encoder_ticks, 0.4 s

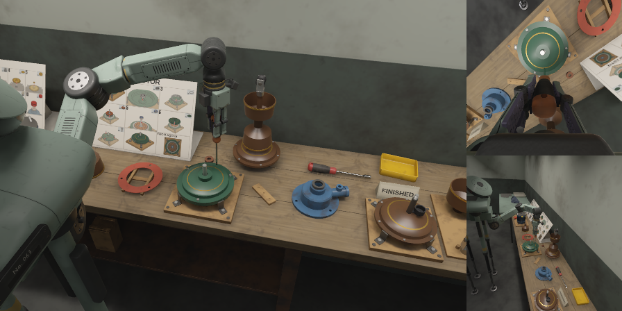R joints -16 117 80 85 64 102 -37, 665 -276 262, 0 0 -100, 61 80 0, 30. Torso joints 595. Base. Camera -224 -529 934, 74 16 -65, 22 -98 1
1870,3375,2953,3016,2773,3206,1622,30,595,0,0,2048

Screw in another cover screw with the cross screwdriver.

1917,3382,2975,2980,2772,3201,1021,21,594,0,0,2048
